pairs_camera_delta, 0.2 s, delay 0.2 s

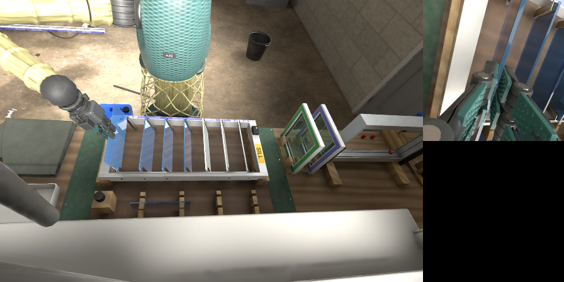R -380 -35 810, 21 46 86, 97 -18 -14, 5. Base. Camera 1648, 15 -56 -82

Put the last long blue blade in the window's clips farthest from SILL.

position x=+9 y=+19 z=+39 rotation rx=-3.3 ry=+0.7 rz=+0.6 grip=-5 | base forward=+0 left=+0 turn_left=+0.0
